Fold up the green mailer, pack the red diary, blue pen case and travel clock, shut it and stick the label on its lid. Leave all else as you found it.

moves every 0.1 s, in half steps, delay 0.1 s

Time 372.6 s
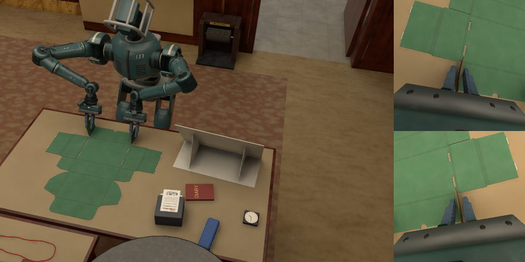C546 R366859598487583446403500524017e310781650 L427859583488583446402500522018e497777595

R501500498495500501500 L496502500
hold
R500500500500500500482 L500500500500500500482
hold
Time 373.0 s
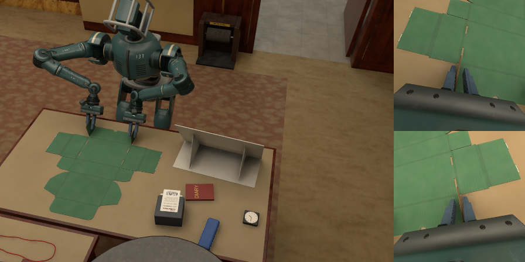C546 R367859597485579440403500524017e311782648 L426860583487579440402500522018e494778594

hold
hold
hold
hold
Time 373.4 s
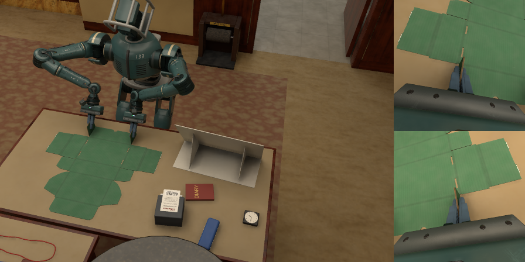C546 R367859597485579440403500524002e311782648 L426860583486579440402500522003e494778594

R498500499503500499500 L503500499503500499500
R496498495515500498500 L500498496516500496500
R495494490529500494500 L499494490529500492500
R493494489535502493500 L498494487534500490500
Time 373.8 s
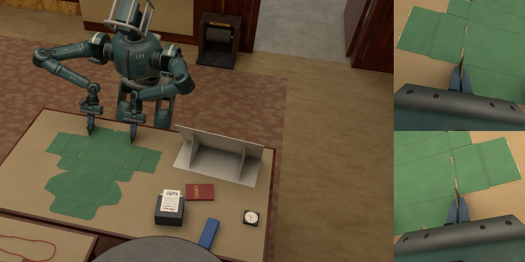C546 R367859597487582444403500523002e310781649 L426860582487582444402499522002e495777594

R493494489537502492500 L497494489537500490500
R494496491537500492500 L496494491537498490500
R491496492537500492500 L496496491537498490500
R491498495537500492500 L495496492537500490500
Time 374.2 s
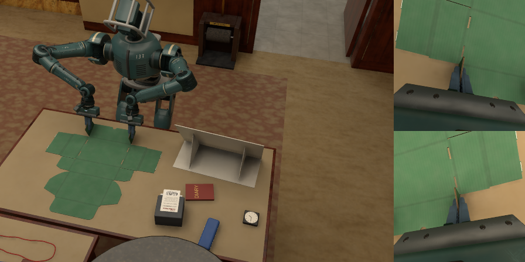C546 R366857594493594467403501523002e311778649 L425858580492594468402500522002e497775595

R491500495537500492500 L495498492537500490500
R491500495539500493500 L494500494537498490500
R492502498539500493500 L494500494537498490500
R492504498537500492500e525512471 L495502497537500490500
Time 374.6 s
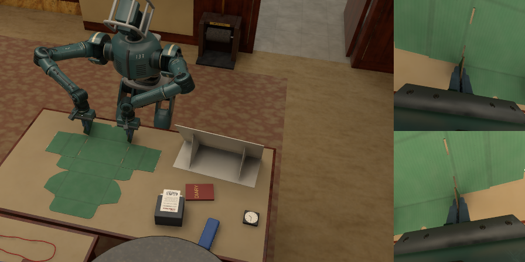C546 R365857593500600494403501523002e313780646 L424858579498600495402499521002e494778594

R491504499537498492500 L495504497536498491500
R489504498536498494500 L495504497536498491500
R491506499538498495500 L495506497537500490500
R491508499539498493500 L494508499537500490500
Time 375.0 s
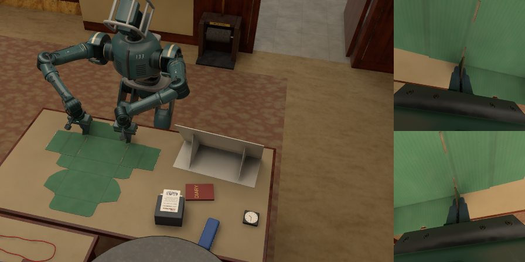C546 R363857592506598521403501523002e319783640 L422858579503597523402499521002e488784591

R491508499537500492500 L494508499535498489500
R491508499537500492500 L494508499535498489500
R493508500535498493500 L496508500533500492500
R496506500521498496500 L498506499520500494500
